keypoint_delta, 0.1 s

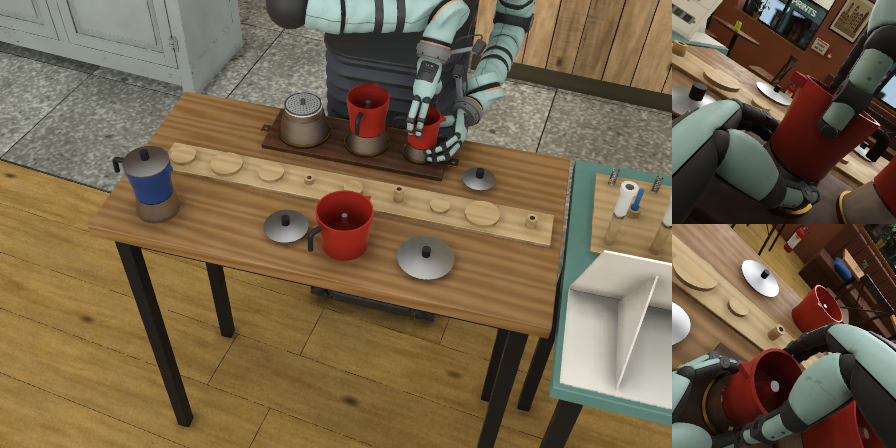R 162 889 1124, 0 100 0, -45 0 -90, 75, tips 13 -4 104, 18 83 106, 4 83 105. L 165 951 1125, -93 20 -29, -30 0 95, 52, tips 13 -7 105, 19 -71 105, 4 -74 105. Base. Camera 1788, -1 73 69, 100 1 0

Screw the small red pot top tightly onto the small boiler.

R501489500t500499500i500500500m500500500 L500500500505501486496501514t501468494i499520497m500512498 B500500500
